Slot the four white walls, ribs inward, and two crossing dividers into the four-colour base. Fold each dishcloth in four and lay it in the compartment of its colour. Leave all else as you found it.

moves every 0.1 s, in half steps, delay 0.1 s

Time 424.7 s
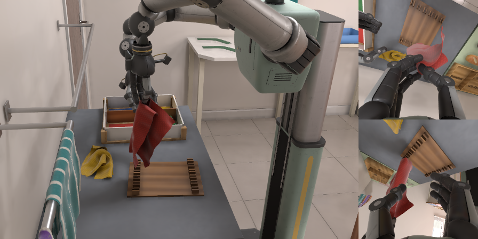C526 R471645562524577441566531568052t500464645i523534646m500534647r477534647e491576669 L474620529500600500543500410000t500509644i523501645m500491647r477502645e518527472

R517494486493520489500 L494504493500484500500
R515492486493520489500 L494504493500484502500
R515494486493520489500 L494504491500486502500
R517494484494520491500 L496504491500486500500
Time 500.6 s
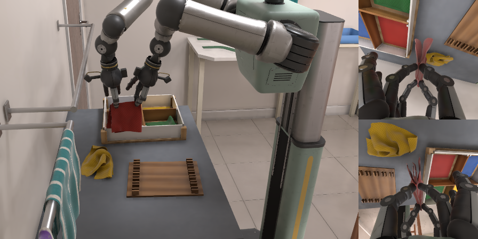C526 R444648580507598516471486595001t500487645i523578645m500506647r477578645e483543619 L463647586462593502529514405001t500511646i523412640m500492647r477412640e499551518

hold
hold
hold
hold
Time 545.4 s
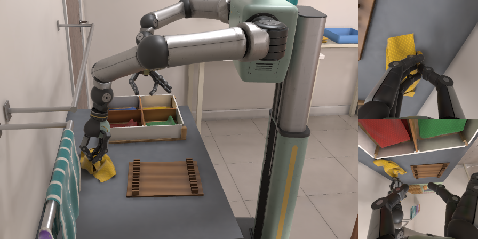C526 R469650612504575434600500507040t500470645i523603629m500528646r477603629e513582718 L427682540482597485415477453000t500507644i523503645m500491648r477502645e486576506

L508490500
L506494499
L504498499
hold
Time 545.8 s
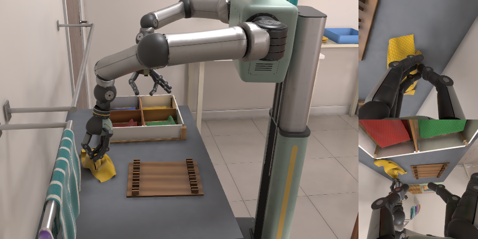C526 R469650612504575434600500507040t500470645i523603629m500528646r477603629e513582718 L428680540480597483416475453000t500507644i523503645m500491648r477502645e486575505

hold
hold
hold
hold
L502500500
hold
L502498500
hold
hold
hold
hold
hold
hold
hold
hold
hold
hold
hold
hold
hold
hold
hold
Lm500509496
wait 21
L506496499498502500500
L510492500
L515486501500502500500
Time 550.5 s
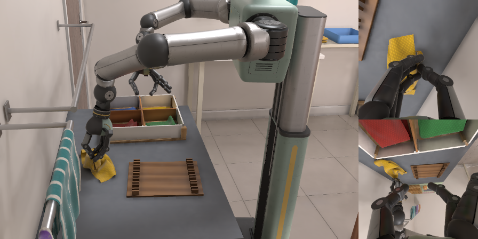C526 R469650612504575434600500507040t500470645i523603629m500528646r477603629e513582718 L428680540480597483415475454000t500506644i523503645m500490648r477502645e486575505

L516482500500504498500
L518480500498504499500
L523476501498504499500
L529472501497506497500
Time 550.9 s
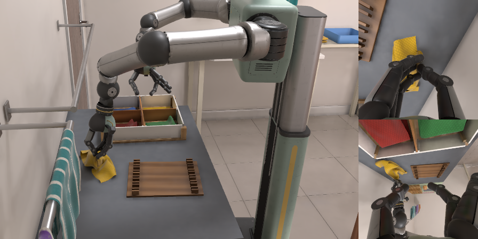C526 R469650612504575434600500507040t500470645i523603629m500528646r477603629e513582718 L431677540481597482414475456000t500506644i523503645m500490648r477502645e487573504

L531470501497506495500
L532468503499506496500
L533468502499508496500
L533466500497508495500
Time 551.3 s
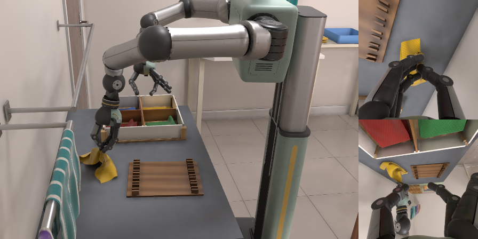C526 R469650612504575434600500507040t500470645i523603629m500528646r477603629e513582718 L438671541482597482411476460000t500506644i523503645m500490648r477502645e488569501

L531468501497508495500e500466508
L527464502497508495500e501452512
L523462503497508495500e501462512
L521462501495510495500e503460512
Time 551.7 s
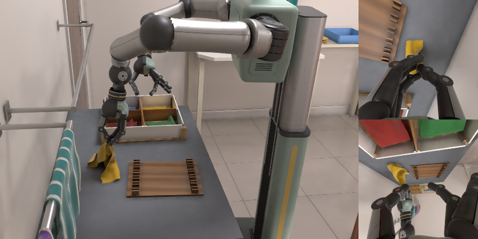C526 R469650612504575434600500507040t500470645i523603629m500528646r477603629e513582718 L443665542484597481408478466000t500506644i523503645m500490648r477502645e489561501

L518460500495510495500e504454516
L514456499494510493500e505452519
L512456499494512493500e507450521
L508456500494512493500e507458519
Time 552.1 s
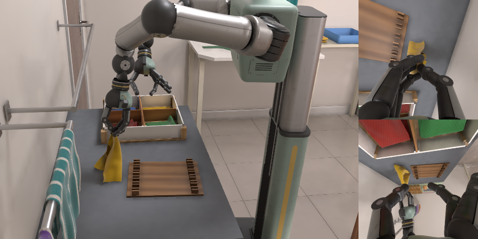C526 R469650612504575434600500507040t500470645i523603629m500528646r477603629e513582718 L447656542486597478406481474000t500506644i523503645m500490648r477502645e490551503

L508456498494512493500e506468515
L506456499494512493500e509462519
L506456499494512493500e510454526
L508456498494512493500e511460522
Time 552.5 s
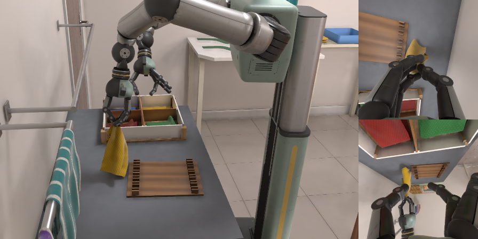C526 R469650612504575434600500507040t500470645i523603629m500528646r477603629e513582718 L449647542489596475403485484000t500506644i523503645m500490648r477502645e492541506

L508456498495512495500
L508456498495512495500
L510456500492514494500e511464522
L514458499492514494500e518454531
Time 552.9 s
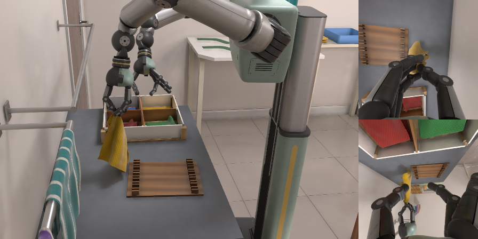C526 R469650612504575434600500507040t500470645i523603629m500528646r477603629e513582718 L450636542491596472401489495000t500506643i523503645m500490648r477502645e495533509

L515458501493514496500e518460524
L516458500493516496500
L518458500493516496500
L522462499491516496500e521464520
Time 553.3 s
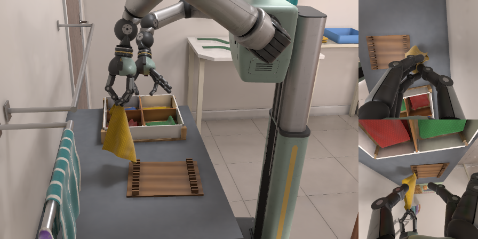C526 R469650612504575434600500507040t500470645i523603629m500528646r477603629e513582718 L453627543491594468400493507000t500506643i523503645m500490648r477502645e499524514

L524462498491518498500e529456526
L527462500491520498500e527460520
L527462500493518497500e523470511
L525466500493516497500
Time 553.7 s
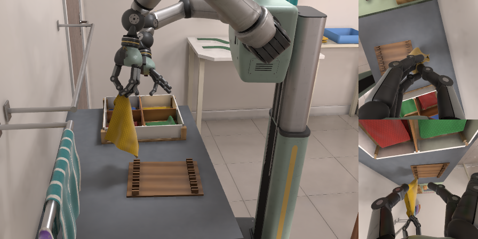C526 R469650612505575434600500507040t500470645i523603629m500528646r477603629e513582718 L458619543488592463402496521000t500506643i523503645m500490648r477502645e505516518

L520472499493514497500
L516478498493512497500e517482510
L514480499495510497500e520478514
L512484499498506499500e518480514
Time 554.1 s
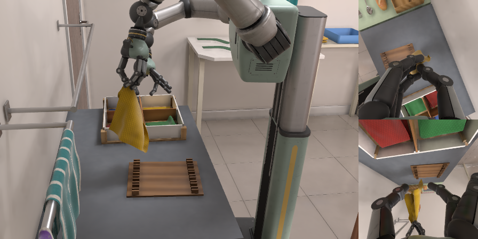C526 R469650612504575434600500507040t500470645i523603629m500528646r477603629e513582718 L462613543486591460405498531000t500506643i523503645m500490648r477502645e509511519

L510488498498504500500e513484511
Le506494509
L503498497500502500500
hold
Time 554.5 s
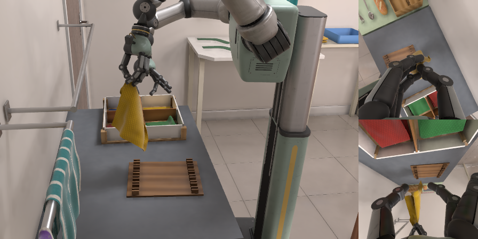C526 R469650612504575434600500507040t500470645i523603629m500528646r477603629e513582718 L464610543484590459407500535000t500506643i523503645m500490648r477502645e513507521

hold
hold
hold
hold
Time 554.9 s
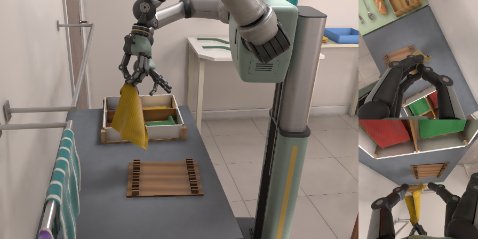C526 R469650612504575434600500507040t500470645i523603629m500528646r477603629e513582718 L464610543484590459407500536000t500506643i523503645m500490648r477502645e513507521

hold
hold
hold
hold
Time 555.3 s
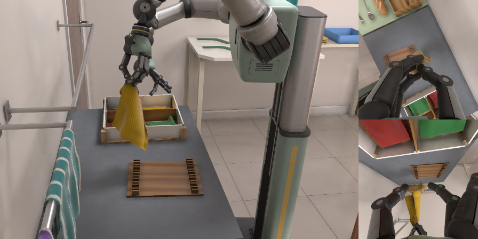C526 R469650612504575434600500507040t500470645i523603629m500528646r477603629e513582718 L464610543484590459407500536000t500506643i523503645m500490648r477502645e513507521

hold
hold
hold
hold
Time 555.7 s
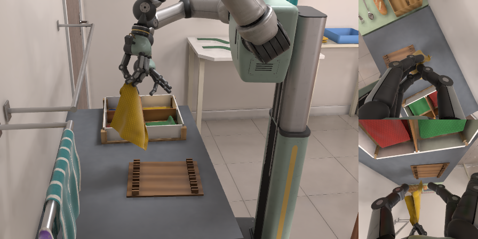C526 R469650612504575434600500507040t500470645i523603629m500528646r477603629e513582718 L464610543484590459407500536000t500506643i523503645m500490648r477502645e513507521

hold
hold
hold
hold
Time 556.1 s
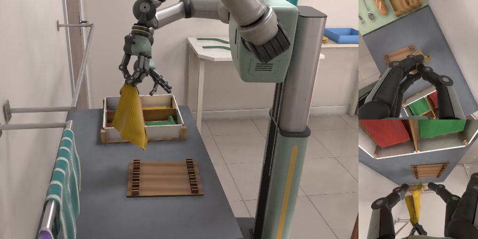C526 R469650612504575434600500507040t500470645i523603629m500528646r477603629e513582718 L464610543484590459407500536000t500506643i523503645m500490648r477502645e513507521

hold
hold
hold
hold
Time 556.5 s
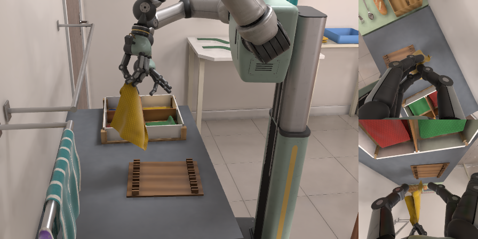C526 R469650612504575434600500507040t500470645i523603629m500528646r477603629e513582718 L464610543484590459407500536000t500506643i523503645m500490648r477502645e513507521

hold
hold
hold
hold
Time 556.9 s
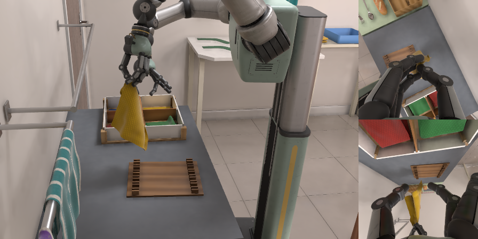C526 R469650612504575434600500507040t500470645i523603629m500528646r477603629e513582718 L464610543484590459407500536000t500506643i523503645m500490648r477502645e513507521

hold
hold
hold
hold
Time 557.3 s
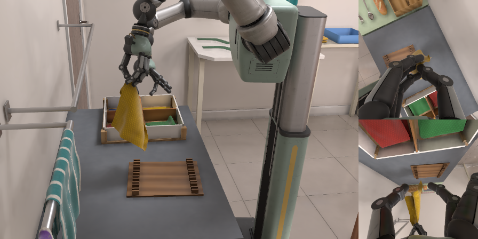C526 R469650612504575434600500507040t500470645i523603629m500528646r477603629e513582718 L464610543484590459407500536000t500506643i523503645m500490648r477502645e513507521

hold
hold
hold
hold
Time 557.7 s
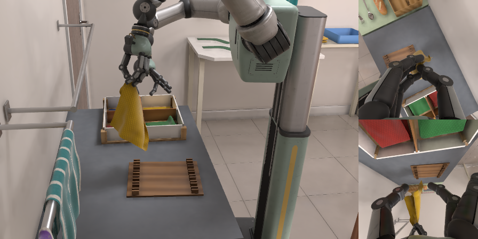C526 R469650612504575434600500507040t500470645i523603629m500528646r477603629e513582718 L464610543484590459407500536000t500506643i523503645m500490648r477502645e513507521

hold
hold
hold
hold
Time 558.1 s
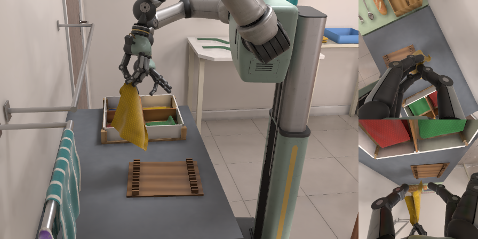C526 R469650612504575434600500507040t500470645i523603629m500528646r477603629e513582718 L464610543484590459407500536000t500506643i523503645m500490648r477502645e513507521

hold
hold
hold
hold
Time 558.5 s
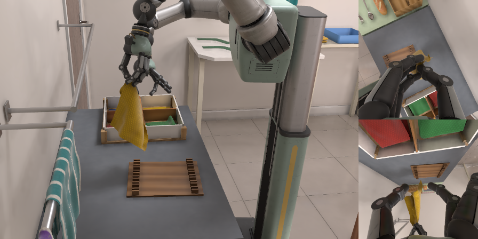C526 R469650612504575434600500507040t500470645i523603629m500528646r477603629e513582718 L464610543484590459407500536000t500506643i523503645m500490648r477502645e513507521

hold
hold
hold
hold
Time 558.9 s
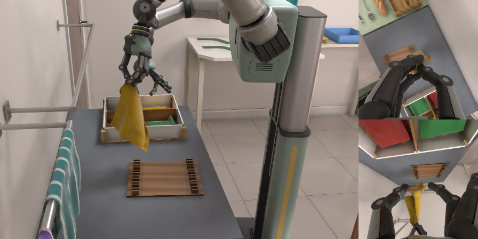C526 R469650612504575434600500507040t500470645i523603629m500528646r477603629e513582718 L464610543484590459407500536000t500506643i523503645m500490648r477502645e513507521

hold
hold
hold
hold
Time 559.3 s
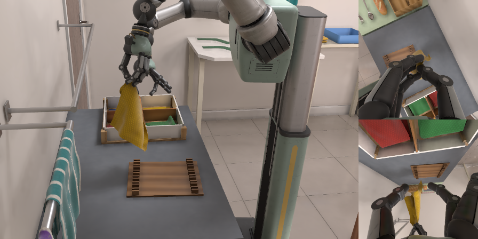C526 R469650612504575434600500507040t500470645i523603629m500528646r477603629e513582718 L464610543484590459407500536000t500506643i523503645m500490648r477502645e513507521

hold
hold
hold
hold
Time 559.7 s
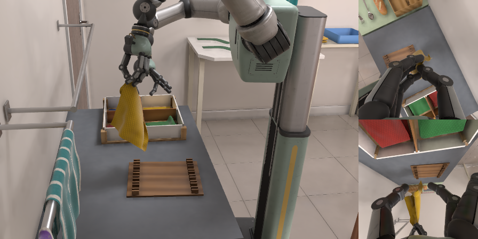C526 R469650612504575434600500507040t500470645i523603629m500528646r477603629e513582718 L464610543484590459407500536000t500506643i523503645m500490648r477502645e513507521

hold
hold
hold
hold
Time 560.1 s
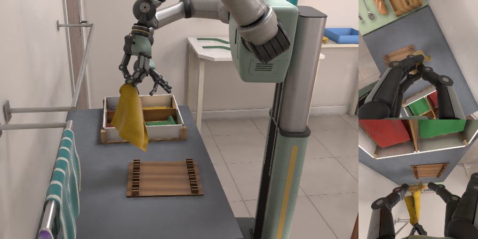C526 R469650612504575434600500507040t500470645i523603629m500528646r477603629e513582718 L464610543484590459407500536000t500506643i523503645m500490648r477502645e513507521

hold
hold
hold
hold
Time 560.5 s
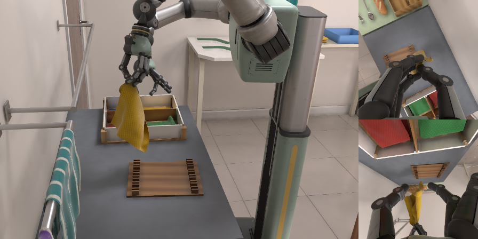C526 R469650612504575434600500507040t500470645i523603629m500528646r477603629e513582718 L464610543484590459407500536000t500506643i523503645m500489649r477502645e513507521

hold
hold
hold
hold
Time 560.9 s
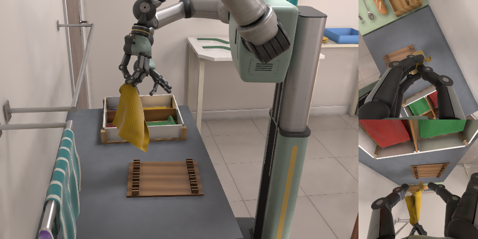C526 R469650612504575434600500507040t500470645i523603629m500528646r477603629e513582718 L464610543484590459407500536000t500506643i523503645m500489649r477502645e513507521

hold
hold
hold
hold
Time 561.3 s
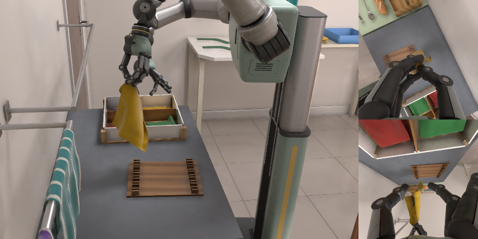C526 R469650612504575434600500507040t500470645i523603629m500528646r477603629e513582718 L464610543484590459407500536000t500506643i523503645m500489649r477502645e513507521

hold
hold
hold
hold
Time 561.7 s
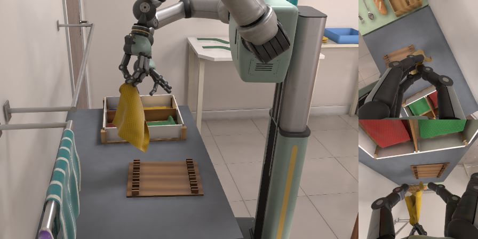C526 R469650612504575434600500507040t500470645i523603629m500528646r477603629e513582718 L464610543484590459407500536000t500506643i523503645m500489649r477502645e513507521

hold
hold
hold
hold
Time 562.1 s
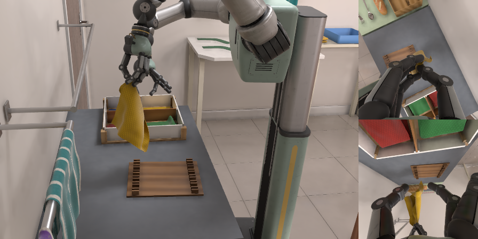C526 R469650612504575434600500507040t500470645i523603629m500528646r477603629e513582718 L464610543484590459407500536000t500506643i523503645m500489649r477502645e513507521

hold
hold
hold
hold
